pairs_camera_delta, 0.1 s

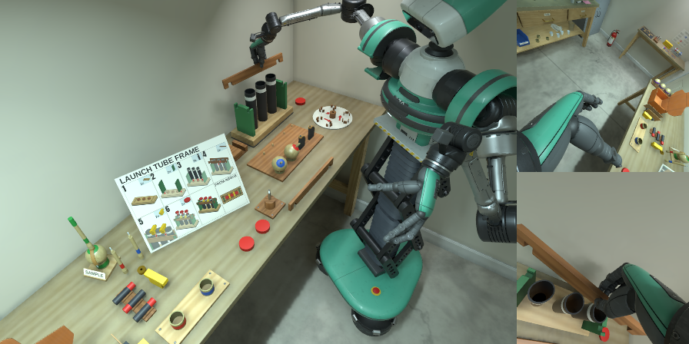R 6 -490 1553, 14 73 67, -68 -42 60, 7, tips 16 36 125, 20 58 126, 4 57 126, -12 55 122, -28 53 109. L 270 89 751, -80 35 49, -19 -92 35, 96, tips 15 12 123, 21 -106 124, 4 -106 125, -13 -107 122, -28 -104 102. Base. Camera 1057, -6 -71 -70

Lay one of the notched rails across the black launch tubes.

R: position x=-1 y=+0 z=+6 rotation rx=+0.5 ry=-1.4 rz=-0.8 grip=-7 thumb thumb_x=-1 thumb_y=+21 thumb_z=-8 index index_x=+0 index_y=-13 index_z=-5 middle middle_x=+0 middle_y=-4 middle_z=-2 ring ring_x=-1 ring_y=-1 ring_z=-1 little little_x=+0 little_y=+0 little_z=+0 | L: position x=+0 y=+0 z=+0 | base forward=+0 left=+0 turn_left=+0.0
